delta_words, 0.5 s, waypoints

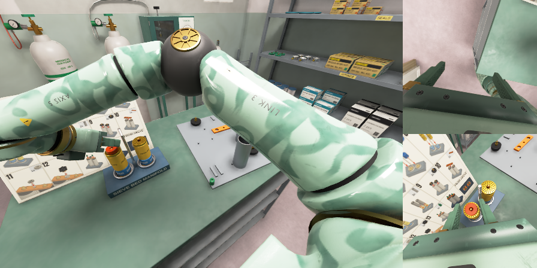R -265 284 300, 11 73 67, 99 0 -15, 41. L -514 227 -52, 0 100 0, 83 0 56, 110. Base. Head -34 40. Camera 459, 0 65 76, 100 0 0

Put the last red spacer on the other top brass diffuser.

R right 61 up 67 away 33 tipaway 0 open 10 L right 0 B500500500 E501500
